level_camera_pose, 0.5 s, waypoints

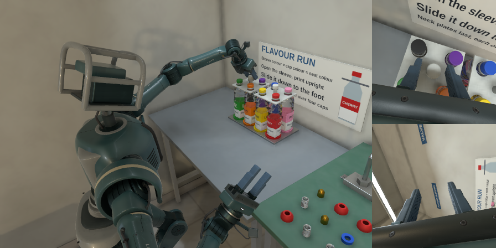R 141 532 551, 69 -63 35, 57 77 28, 50. L 255 541 1242, 45 82 35, 60 1 -80, 44. Base. Camera 788, -7 53 85, 99 13 0
R535633388569437535557577528050 L564635561545582535560501420044 B500500500

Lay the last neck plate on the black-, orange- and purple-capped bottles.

R535633388568436534558577528102 L556623553545582535561500421084
